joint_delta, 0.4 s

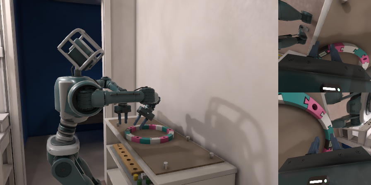R joints 92 10 -105 71 -52 91 154, 404 -5 89, -56 6 -83, -82 10 56, 36. L joints 95 44 -103 127 87 -80 3, 344 139 80, 1 0 -100, 98 18 1, 36. Torso joints 399. Base. Camera -95 -1328 512, 35 92 -14, 93 -36 0

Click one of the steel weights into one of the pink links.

R563773452760395424518500 L500731495523492485528500 B500500500
